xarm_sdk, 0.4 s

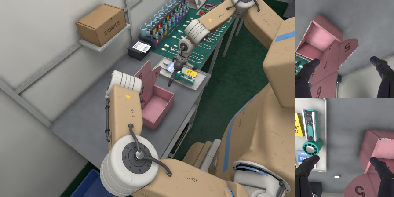R 464 -183 934, 22 3 -98, -8 100 1, 111, tips 0 -64 146, 0 64 147. L 521 143 1031, 29 -29 -91, 69 72 -1, 110, tips 0 64 146, 0 -63 147. Base. Camera 179 406 1644, 37 -45 -81, -82 -56 -7
right.set_servo_cartesian([464.1, -182.9, 933.6, 179.4, 12.6, -175.3])
right.set_gripper_position(748)
right.move_thumb(0.0, -63.8, 146.2)
right.move_index(0.0, 63.7, 147.1)
left.set_servo_cartesian([521.0, 143.2, 1031.1, -179.4, 24.3, 136.6])
left.set_gripper_position(744)
left.move_thumb(0.0, 63.8, 146.2)
left.move_index(0.0, -63.1, 146.8)
base.move(0.0, 0.0, 0.0)

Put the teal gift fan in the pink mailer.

right.set_servo_cartesian([445.2, -266.3, 919.9, 179.9, 12.2, -183.1])
right.set_gripper_position(584)
right.move_thumb(0.0, -53.8, 146.3)
right.move_index(0.0, 47.7, 147.1)
left.set_servo_cartesian([520.8, 142.2, 1031.3, -179.5, 24.3, 136.6])
left.set_gripper_position(574)
left.move_thumb(0.0, 54.0, 146.3)
left.move_index(0.0, -46.0, 146.8)
base.move(0.0, -0.2, 0.0)
